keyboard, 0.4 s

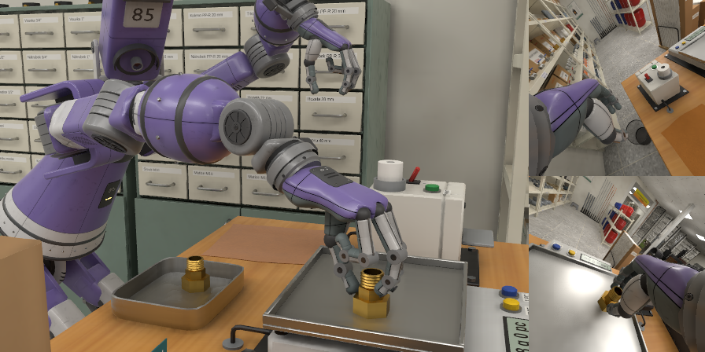R 115 237 579, 21 96 -18, 71 -28 -65, 27, tips 15 22 124, 24 65 125, 7 64 125, -10 40 65. L 129 56 1132, 0 100 0, -94 0 34, 42, tips 15 -18 124, 24 -75 125, 7 -75 125, -10 -40 66. Camera 333, 0 20 98, 100 0 0

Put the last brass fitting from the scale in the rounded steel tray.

R> a9 r28 w5 x22 thumb 1 7 -2 index 0 -5 0 middle -1 -3 0 ring 0 0 -4 L> x1
